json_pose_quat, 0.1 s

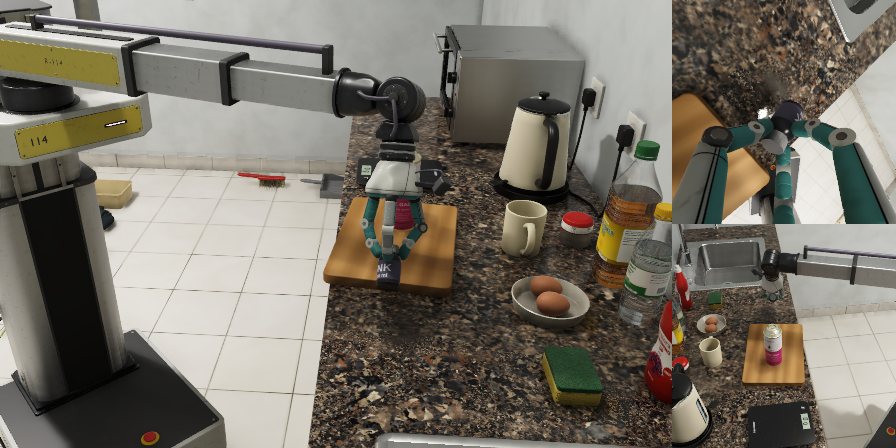R 835 272 129, 25 -30 -92, -41 -89 18, 26, tips 0 -23 146, 16 9 145, -19 10 147. Camera 1452 -389 665, -66 58 -47, 66 75 1
{"arm": {"position": [0.835, 0.272, 0.129], "rotation": [0.125, 0.961, -0.193, 0.155], "gripper": 0.026, "thumb": [0.000, -0.023, 0.146], "index": [0.016, 0.009, 0.145], "middle": [-0.019, 0.010, 0.147]}}

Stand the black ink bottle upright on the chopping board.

{"arm": {"position": [0.810, 0.302, 0.114], "rotation": [0.064, 0.974, -0.206, 0.074], "gripper": 0.011, "thumb": [-0.001, -0.013, 0.142], "index": [0.011, 0.007, 0.143], "middle": [-0.008, -0.001, 0.140]}}
